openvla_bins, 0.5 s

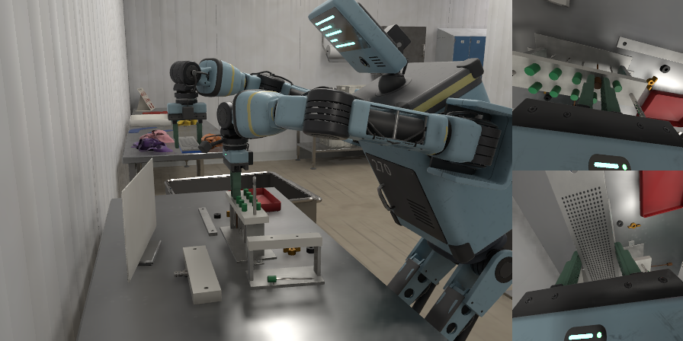R -205 -81 1363, 0 97 22, 97 -6 23, 56. L -54 60 1206, 1 97 22, -24 -22 95, 13. Base. Camera 449, -1 -98 -22

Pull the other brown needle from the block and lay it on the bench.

128 128 128 128 128 128 106 128 81 117 128 128 129 24 128 128 128
